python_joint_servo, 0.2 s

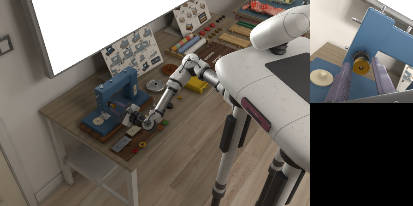R joints -6 91 -123 112 -12 -91 -99, 662 457 173, 87 50 0, 38 -67 64, 33. Torso joints 637. Base. Camera -520 745 1266, 69 -29 -66, -39 -92 0
arm.servo_j([-0.101, 1.591, -2.147, 1.953, -0.208, -1.584, -1.724])
arm.gripper.move(0.033)
torso.move(0.637)
base.move(0.000, 0.000, 0.000)

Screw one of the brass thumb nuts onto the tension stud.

arm.servo_j([-0.191, 1.716, -2.256, 1.955, -0.096, -1.606, -2.048])
